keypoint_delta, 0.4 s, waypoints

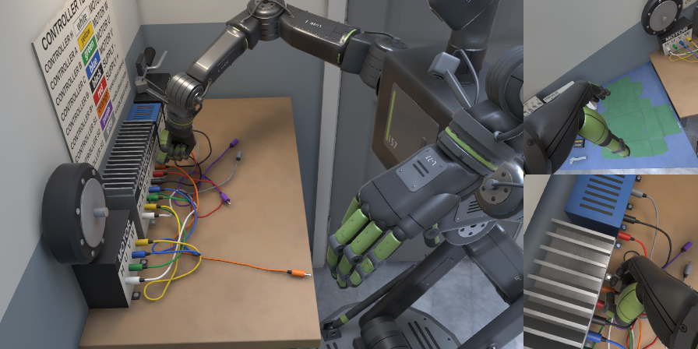R -264 718 934, -39 79 -48, 7 54 84, 4, tips 16 33 106, 19 60 108, 6 45 63, -10 43 56, -22 42 51. L 127 403 365, 0 100 0, 97 0 26, 96, tips 15 12 123, 21 -106 124, 4 -106 125, -13 -107 122, -28 -104 102. Base. Camera 1634, -1 63 78, 100 2 0

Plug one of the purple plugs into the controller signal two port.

R518439512551505479528512500t500491501i499510499m500498509r500498505l500497507 L502499501499501500499500500t500500500m500500500 B500500500
